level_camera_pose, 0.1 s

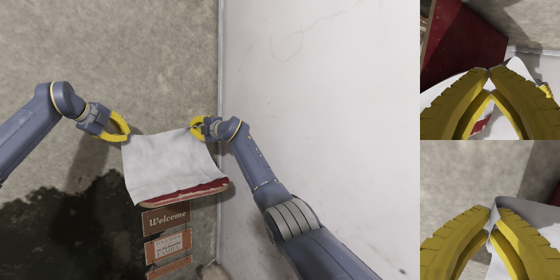R -68 153 863, -64 7 76, 5 100 -5, 0. L -312 160 725, 40 58 71, 28 -82 50, 0. Camera 1536, 0 24 97, 100 0 0
R483538466436507576505600495000 L422540431540558571528418550000

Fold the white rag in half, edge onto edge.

hold
